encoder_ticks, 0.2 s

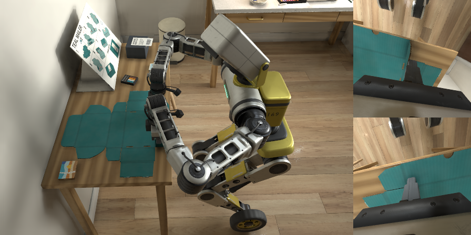R joints 90 32 -86 111 92 -94 80, 385 -80 15, 1 1 -100, 2 100 1, 0. L joints 97 41 -82 112 100 -98 72, 389 134 71, 1 -2 -100, 0 100 -2, 0. Torso joints 203. Base. Camera 357 860 985, -4 -68 -73, -100 6 0
3077,2407,1074,3311,3095,982,2963,0,3148,2515,1116,3326,3182,929,2870,0,203,0,0,2048

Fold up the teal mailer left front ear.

3067,2406,1066,3310,3088,990,2962,0,3109,2480,1121,3324,3163,1001,2894,1,202,0,0,2048
